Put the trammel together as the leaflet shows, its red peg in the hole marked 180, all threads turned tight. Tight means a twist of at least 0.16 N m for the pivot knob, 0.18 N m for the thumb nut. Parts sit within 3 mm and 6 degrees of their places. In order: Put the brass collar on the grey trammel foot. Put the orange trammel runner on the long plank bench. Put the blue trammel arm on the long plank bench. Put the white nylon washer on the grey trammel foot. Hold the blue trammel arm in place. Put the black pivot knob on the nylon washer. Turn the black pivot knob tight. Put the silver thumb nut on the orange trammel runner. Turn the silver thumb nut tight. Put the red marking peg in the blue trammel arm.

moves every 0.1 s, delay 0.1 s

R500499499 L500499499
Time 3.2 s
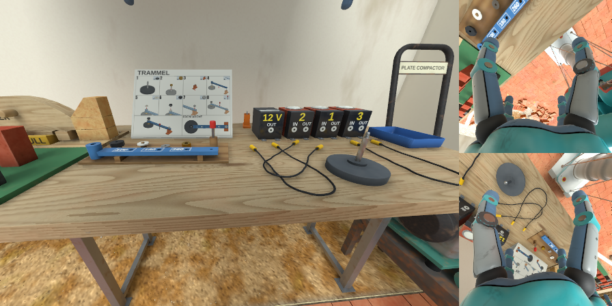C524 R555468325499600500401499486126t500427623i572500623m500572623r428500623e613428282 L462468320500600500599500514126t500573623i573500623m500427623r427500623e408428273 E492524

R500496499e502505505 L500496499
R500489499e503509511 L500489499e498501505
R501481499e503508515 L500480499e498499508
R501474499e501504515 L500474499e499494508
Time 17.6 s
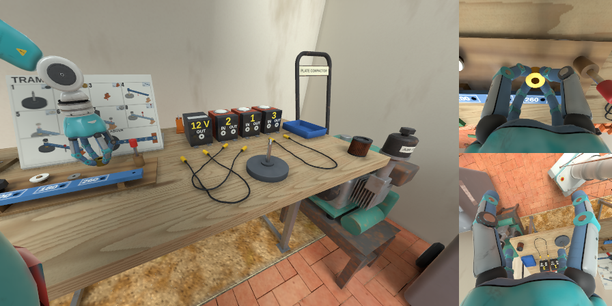C528 R606467262499600500418499558126t500427623i572500623m500572623r428500623e625446200 L411551348501600500538500593022t500517623i518500622m500482623r482500623e376451303 E536528

L530453501e496499492
L539458502500500501500
L544463503
L548467503
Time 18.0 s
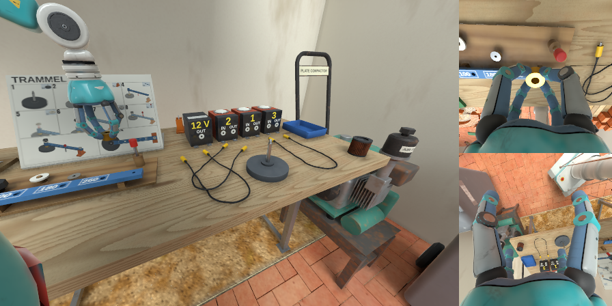C528 R606467262499600500418499558126t500427623i572500623m500572623r428500623e625446200 L427533349500600500538500592022t500517623i518500622m500482623r482500623e377451304 E536528

L550470503
L552472502500501499500
L552475502
L553477503e533494531
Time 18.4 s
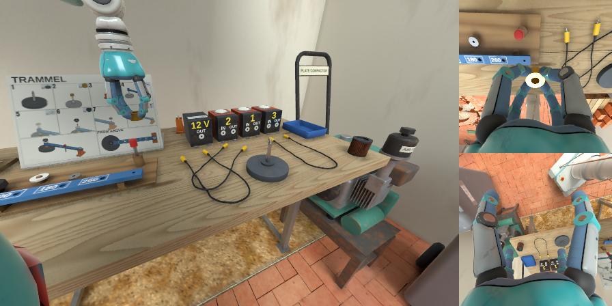C528 R606467262499600500418499558126t500427623i572500623m500572623r428500623e625446200 L449522350500600500539500592022t500517623i518500622m500482623r482500623e386450316 E536528

L554478503500500500500
L555480503
L555483502
L555484503
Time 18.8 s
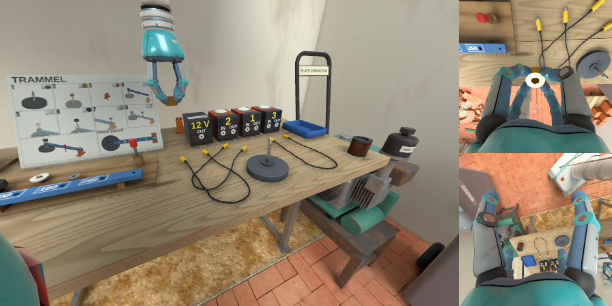C528 R606467262499600500418499558126t500427623i572500623m500572623r428500623e625446200 L472514351500600500539500592022t500517623i518500622m500482623r482500623e404447329 E536528

L556486502
L557490502
L558493502
L557498503e556499510
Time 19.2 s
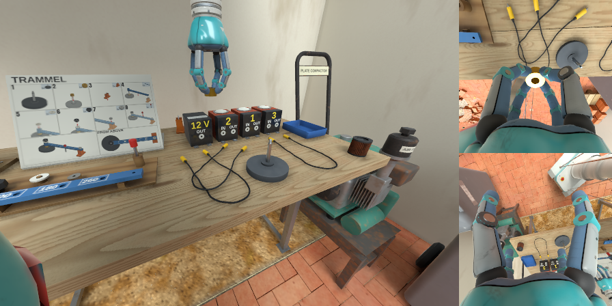C528 R606467262499600500418499558126t500427623i572500623m500572623r428500623e625446200 L497510353500600500539500592022t500517623i518500622m500482623r482500623e426447337 E536528

L557504502
L555513502
L550522501
L539531501
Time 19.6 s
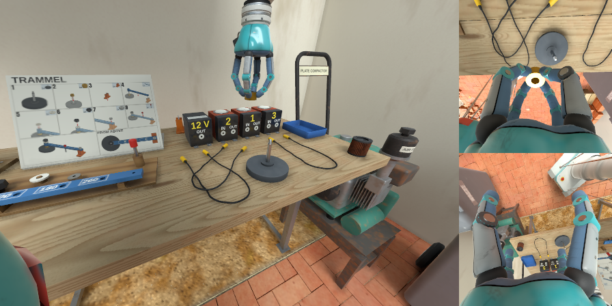C528 R606467262499600500418499558126t500427623i572500623m500572623r428500623e625446200 L521515354499600500539500592022t500517623i518500622m500482623r482500623e450451339 E536528

L528536500
L514531500
L504521500
L500510500
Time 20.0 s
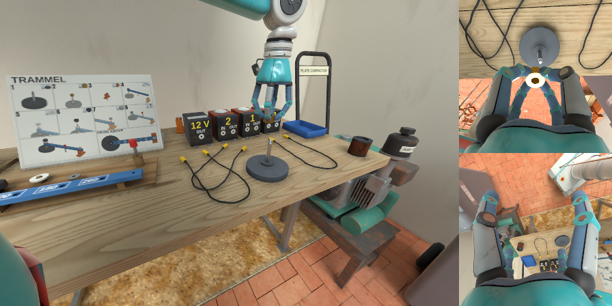C528 R606467262499600500418499558126t500427623i572500623m500572623r428500623e625446200 L529529354500600500539500592022t500517623i518500622m500482623r482500623e459458339 E536528

L499502499
hold
hold
hold
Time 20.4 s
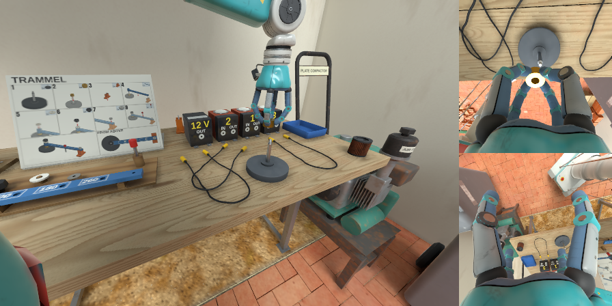C528 R606467262499600500418499558126t500427623i572500623m500572623r428500623e625446200 L529530354500600500539500592022t500517623i518500622m500482623r482500623e459459339 E536528

hold
L503505499
L507512500
L507518500
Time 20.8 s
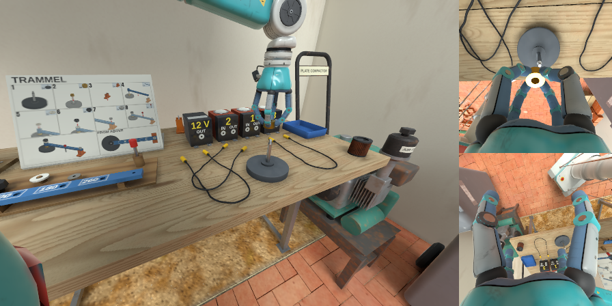C528 R606467262499600500418499558126t500427623i572500623m500572623r428500623e625446200 L530533354500600500539500592022t500517623i518500622m500482623r482500623e461461339 E536528

L506520500
L502520499
L500515499
L499507499
